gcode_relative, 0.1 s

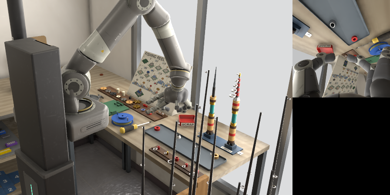R 573 -62 133, 29 35 -89, -68 73 7, 32, tips 0 -29 158, 30 122 159, 0 26 161, -30 124 157. Base. Camera -603 -1043 856, 65 65 -39, 71 -70 1

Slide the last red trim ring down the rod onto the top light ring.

G91 G1 X-4.1 Y11.9 Z-9.0 A-0.1 B-0.1 C4.0 S32.0
